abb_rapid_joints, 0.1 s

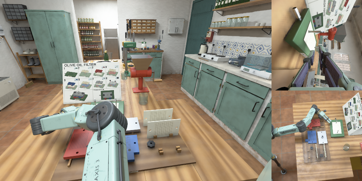R joints 38 108 -116 82 -137 107 27, 865 -255 956, 20 -96 -19, 4 -19 98, 14. Torso joints 606. Base. Camera 228 -58 1368, 70 -57 -43, -63 -77 0
MoveAbsJ [38.0,108.1,-115.6,81.5,-137.1,107.1,26.7], vmax, fine, tool0;
g_MoveTo 14.3;
Set_torso [605.9];
Set_base [0.0,0.0,0.0];

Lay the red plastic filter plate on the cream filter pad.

MoveAbsJ [43.3,110.5,-106.5,86.8,-131.8,105.5,30.9], vmax, fine, tool0;
g_MoveTo 53.0;
Set_base [-0.1,-0.1,0.0];
